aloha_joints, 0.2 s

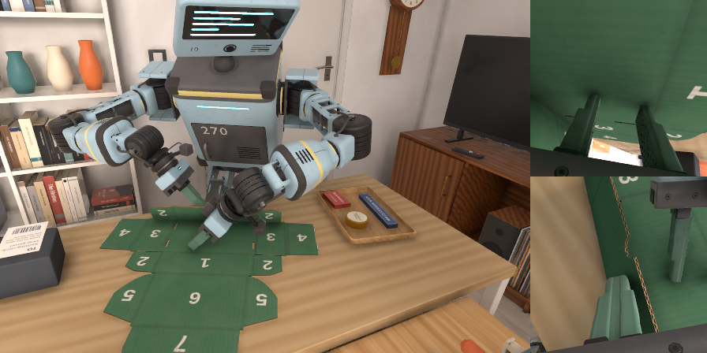R joints 110 32 -80 108 90 -57 -23, 489 17 59, 2 65 -76, 100 5 7, 0. L joints 120 29 -98 80 125 -54 118, 580 38 18, -9 -65 -75, 99 -14 0, 37. Torso joints 301. Base. Camera 1199 280 494, -89 -12 -43, -14 99 2
[2.097, 0.509, -1.719, 1.391, 2.179, -0.949, 2.060, 0.34, 1.917, 0.560, -1.391, 1.877, 1.579, -0.997, -0.407, 0.00, 0.301, 0.000, 0.000, 0.000]

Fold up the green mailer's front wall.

[2.086, 0.499, -1.729, 1.386, 2.172, -0.947, 2.058, 0.35, 1.900, 0.542, -1.393, 1.821, 1.581, -0.992, -0.448, 0.00, 0.301, 0.000, 0.000, 0.000]
